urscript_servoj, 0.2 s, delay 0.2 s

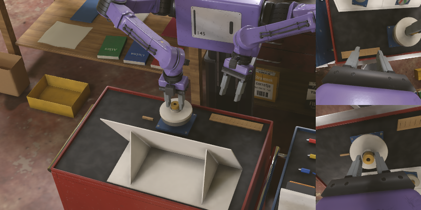R joints 120 24 65 98 89 91 -142, 480 -53 97, 1 0 -100, -1 100 0, 40. L joints 145 54 52 139 72 71 44, 418 135 133, 45 -15 -88, -31 -95 0, 50. Torso joints 788. Base. Camera 1761 471 1403, -66 -31 -69, -35 93 -8
servoj([2.1001, 0.4139, 1.1394, 1.7089, 1.5550, 1.5830, -2.4825]) # right
rq_move(148) # right
servoj([2.5270, 0.9373, 0.9130, 2.4236, 1.2612, 1.2358, 0.7610]) # left
rq_move(119) # left
set_torso([0.788])
set_base([0.000, 0.000, 0.0000])

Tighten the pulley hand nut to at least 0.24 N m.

servoj([2.1010, 0.4154, 1.1405, 1.7090, 1.5563, 1.5838, -2.4841]) # right
rq_move(180) # right
